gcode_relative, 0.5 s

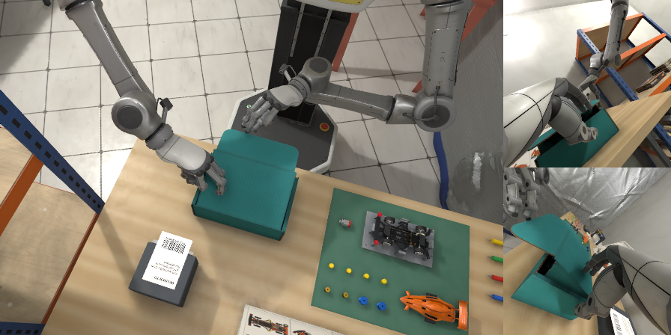R 639 -144 952, 22 27 -94, 15 94 30, 67, tips 12 8 134, 27 89 136, 7 94 135, -11 43 72. L 444 -78 940, 69 -39 -61, -53 31 -79, 41, tips 14 -24 135, 26 -78 135, 7 -84 138, -11 -43 71. Base. Camera 940 4 1747, -42 -6 -90, -27 96 7

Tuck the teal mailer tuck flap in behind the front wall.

T1 G91 G1 X30.2 Y0.4 Z-2.1 A0.0 B0.0 C0.0 S68.5
T1 M100 (index) -1.0 3.1 0.1
T2 G91 G1 X3.3 Y-3.8 Z29.7 A-1.5 B-2.7 C-1.9 S38.1
T2 M100 (middle) 0.0 3.2 -1.2
